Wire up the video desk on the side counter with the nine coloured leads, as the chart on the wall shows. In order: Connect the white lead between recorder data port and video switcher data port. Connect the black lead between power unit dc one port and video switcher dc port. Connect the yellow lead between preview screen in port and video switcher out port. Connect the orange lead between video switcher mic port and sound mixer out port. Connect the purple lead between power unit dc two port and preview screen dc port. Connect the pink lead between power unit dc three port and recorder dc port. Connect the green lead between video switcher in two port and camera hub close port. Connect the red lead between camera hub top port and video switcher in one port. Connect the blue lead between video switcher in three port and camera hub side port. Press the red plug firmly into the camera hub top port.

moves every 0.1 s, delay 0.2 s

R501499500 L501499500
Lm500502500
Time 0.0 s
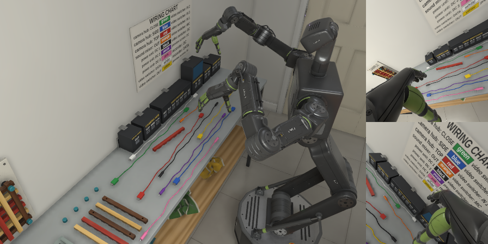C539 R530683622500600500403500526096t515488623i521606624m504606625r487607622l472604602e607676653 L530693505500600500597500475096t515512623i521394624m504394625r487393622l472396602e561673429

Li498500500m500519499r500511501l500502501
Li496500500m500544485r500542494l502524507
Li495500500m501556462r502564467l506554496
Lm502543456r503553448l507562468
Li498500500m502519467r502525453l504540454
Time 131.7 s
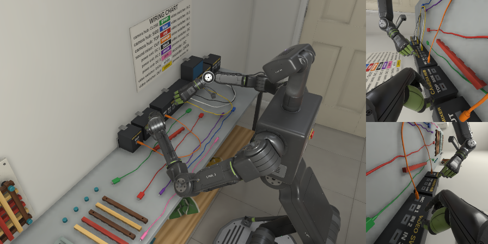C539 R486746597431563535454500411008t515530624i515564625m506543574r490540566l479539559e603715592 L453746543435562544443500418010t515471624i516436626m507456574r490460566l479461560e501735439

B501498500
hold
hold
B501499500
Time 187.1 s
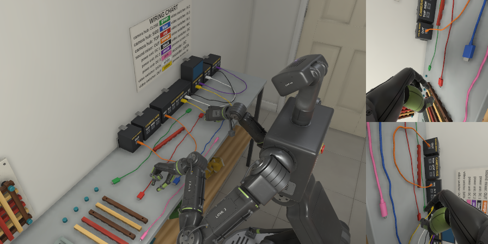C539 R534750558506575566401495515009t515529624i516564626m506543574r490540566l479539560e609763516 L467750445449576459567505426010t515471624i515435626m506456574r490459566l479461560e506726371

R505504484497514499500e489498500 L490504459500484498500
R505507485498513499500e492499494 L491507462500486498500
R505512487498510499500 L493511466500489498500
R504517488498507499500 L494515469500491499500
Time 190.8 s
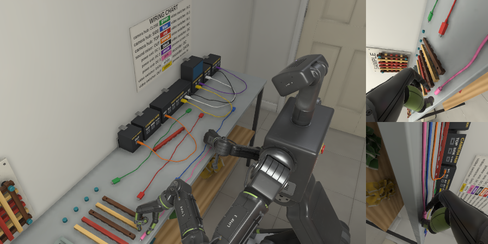C539 R539770544544555571415499553007t514531625i515563626m506543574r490540566l479539560e610764509 L459762408475579445591500459010t515471624i515435626m506456574r490459566l479461560e514714352

Ri501492499
Rt500504499i501493498
Rt501513495i503484494m500500498r500500498l500500498
Rt503522491i505476489m501500497r500500497l501500497
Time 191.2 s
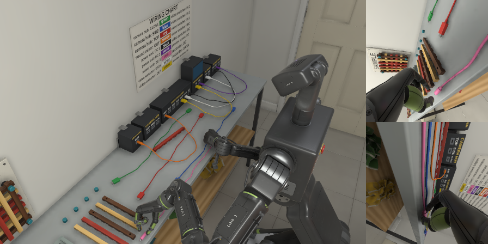C539 R539770544543555571415499553001t515535625i516559627m506543574r490540566l479539560e610764509 L459762408475579445591500459010t515471624i515435626m506456574r490459566l479461560e514714352

Rt503523490i505476488
Rt503524491i505475489m500500497r500500497l501501497
Rm500500497r500500497
Rm500500497l500500498
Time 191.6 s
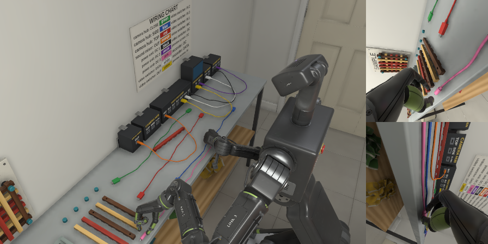C539 R539770544544555571415499553000t515536624i516557625m507543571r490540563l479539557e610764509 L459762408475579445591500459010t515471624i515435626m506456574r490459566l479461560e514714352

Rm500500497r500500497l500500498
hold
Rt503523490m500500497r500501497l500501498
hold
hold
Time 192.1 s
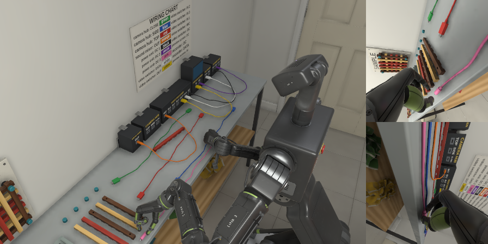C539 R539770544544555571415499553000t515536624i516557626m506544566r490540558l479540553e610764509 L459762408475579445591500459010t515471624i515435626m506456574r490459566l479461560e514714352

R501497500m500501497r500501498l500501498 L501497501
R501492501 L502495503
R503482505t502520492i504478490 L506493509500501500500
R505473509t502512496i503485495m500501499r499501499e492498510 L509493515500502500500
R508471516t501510497i502488496 L513495521500503500500
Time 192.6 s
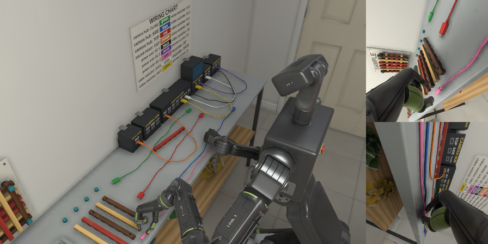C539 R539768544544556571415499553000t515536624i516557626m507545563r491541556l478542551e609764510 L459761409475579445591500459010t515471624i515435626m506456574r490459566l479461560e514715353

R510474521r499502499 L516497525500504500500
R512480525 L517500528500504500500
R514487528r500501500 L518503528500504500500
R514491529 L518504528500504500500e495518521
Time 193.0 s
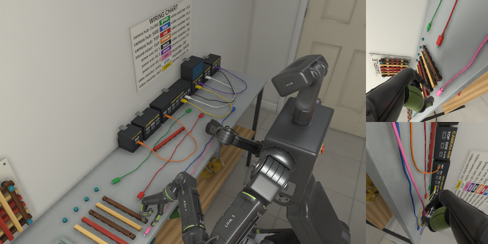C539 R543756552543556571415499553001t515535624i516557626m507545562r490543556l478542551e608763516 L465760419472580446589500454010t515471624i515435626m506456574r490459566l479461560e512723360

R513492527 L516503526500503500500e495515521
R511494520 L512502520500503500500
R507496513t502511497 L508501512
R504498506 L505500505
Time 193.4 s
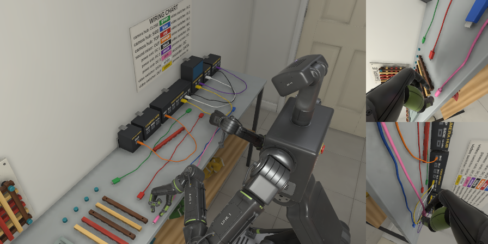C539 R548752564544556571415499553001t515535624i516557626m507545562r490543556l478542551e612762522 L472762430469580448586500450010t515471624i515435626m506456574r490459566l479461560e510730368

L502499501
hold
hold
hold
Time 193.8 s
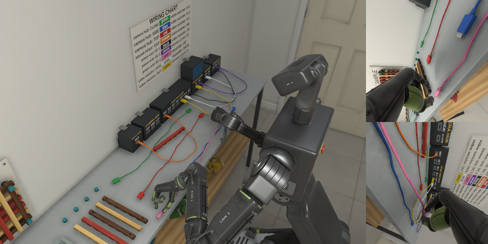C539 R549752566543556571415499553001t516535625i516557626m507545562r490543556l478542551e613762523 L473762432469580448586500449010t515471624i515435626m506456574r490459566l479461560e510731370

hold
hold
L501501500497500502500
L500504499493500504500
L499506499490500506500
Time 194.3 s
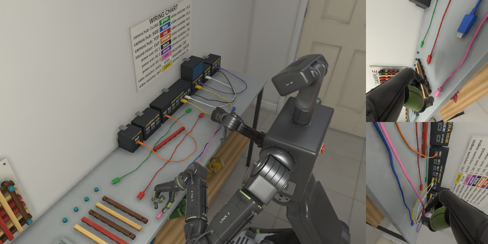C539 R549752566544556571415499553001t516535625i516557626m507545562r490543556l478542551e613762523 L473762432469579448586500449010t515471624i515435626m506456574r490459566l479461560e510731370

L499508499488500507500
L499511500487500507500
L500512500488500507500
L501512500491500506500
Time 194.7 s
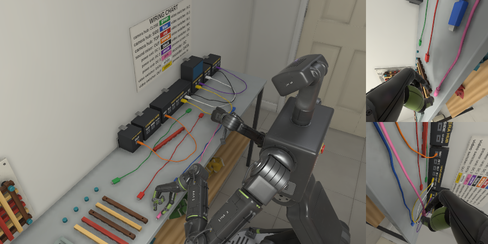C539 R549752566544556571415499553001t516535625i516557626m507545562r490543556l478542551e613762523 L472765431462567436586500449010t515471624i515435626m506456574r490459566l479461560e510735375

L501511500494500504500
L501508500
L501504500
R501499500 L501503500
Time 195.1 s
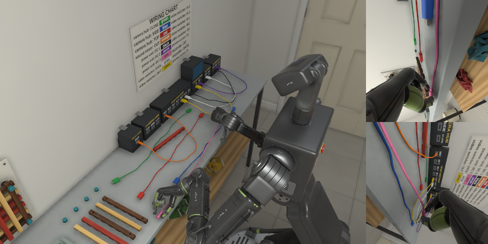C539 R549752566543556571415499553001t516535625i516557626m507545562r490543556l478542551e613762523 L471770431458556429586500449010t515471624i515435626m506456574r490459566l479461560e511737378

hold
hold
hold
Lt502499500
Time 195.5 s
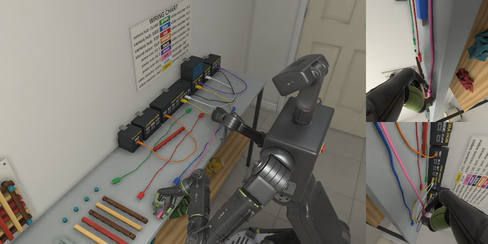C539 R549752566543556571415499553001t516535625i516557626m507545562r490543556l478542551e613762523 L471771431457555428586501449010t514471624i515436626m506456574r490459566l479461560e511737378

hold
Li500500499
hold
Lt503499500
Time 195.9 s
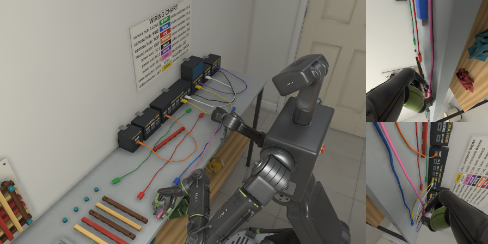C539 R549752566543556571415499553001t516535625i516557626m507545562r490543556l478542551e613762523 L471771431457555428586501449010t514471624i515436626m506456574r490459566l479461560e511737378

Lt502499500
Lt502495499i501504499m500500499l500500499
Lt502489497i501509498m500500497r500500497l500500498
L502501500t503482495i503517495l500500497
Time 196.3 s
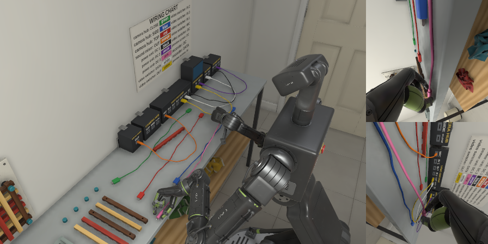C539 R549752566543556571415499553001t516535625i516557626m507545562r490543556l478542551e613762523 L471771431457555428586501449010t514471624i515435625m506456574r490459566l479461560e511737378

L505499500t503479492i504521492m500500497
L505499500t502484494i503519493m500500497r500500497l501499497
L503500500t502484494i503519493m500500497
Lm500500497r500500497l501499498
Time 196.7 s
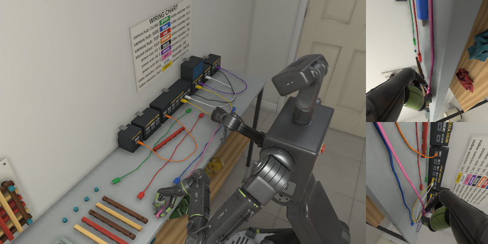C539 R549752566544556571415499553001t516535625i516557626m507545562r490543556l478542551e613762523 L471770431457555429586501449000t515462622i516440624m506456571r490459563l479461557e511738378

L502500500t502486495i503516494m500500497r500500497l500500498
Lt502483493i503518492m500500497l500500498
Lt503483493m500500497r500499497l500500498
Lt503481493i504520492m500500497l500499498
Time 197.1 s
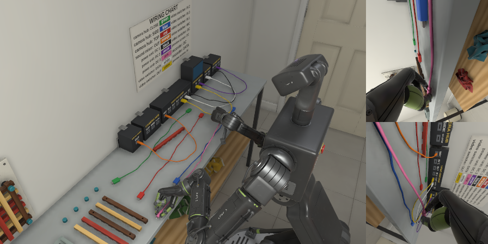C539 R549752566544556571415499553001t516535625i516557626m507545562r490543556l478542551e613762523 L472770432457555429586500449000t515462622i516441624m506456567r490459559l479460554e511738378

Rt501512496 Lm500500497
Lt503482493m500499498r499499499
R501498500 L502500500
R500495500 L502499501i501521491m500499499r499499499l500499499
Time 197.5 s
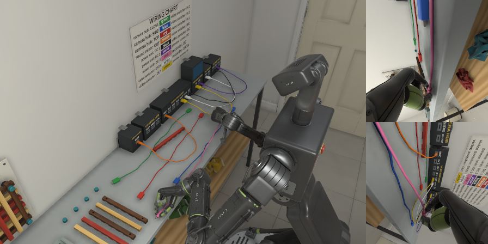C539 R549752566543556571415499553001t516535624i516557626m507545562r490543556l478542551e613762523 L472770431457555428586501449000t515461623i519440625m506456563r490458557l479459552e511738378

R500489500 L502491501
R500481499500500499500 L502480502
R500474497500499500500 L503468503500502500500t504488496i501515495r500499499
R499472495500496500500 L505460505500504500500t504494499i501509498e502505504
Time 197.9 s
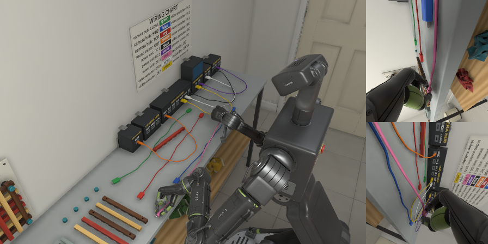C539 R549748566544556571415500553001t516536624i516557626m507545562r490543556l478542551e610761524 L472766432457556429586500449000t514461623i516441625m506455562r490458556l478458551e510737379

R498475492500494500500 L506456506500506500500e516520509
R498480490500492500500 L507454507500508500500t502492498i502510497e521527515
R498485491501491500500 L507456507499509500500t501488496i502512496e517524521
R498488492501491500500 L507461507499509500500t500486494i502514494e514520525
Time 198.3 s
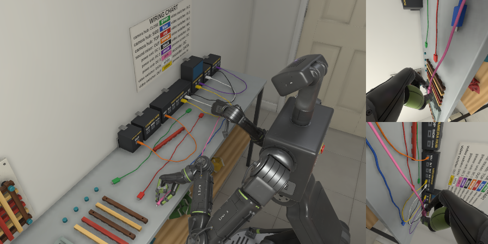C539 R548737562537556574411500545001t516536624i516557626m507545562r490543556l478542551e604759526 L474747435451556433581500441000t517463624i516441625m506455562r490457556l478458551e515743382

R498491494500493500500 L505469505499507501500t500484493i502516493e511515523
R499495496499495500500 L503480503500504501500t500482492i503518492e507510517
R500497497 L502490502t501484494i503516494e504506510
R501498499500499500500 L502495501t500492497i502509497e501502504
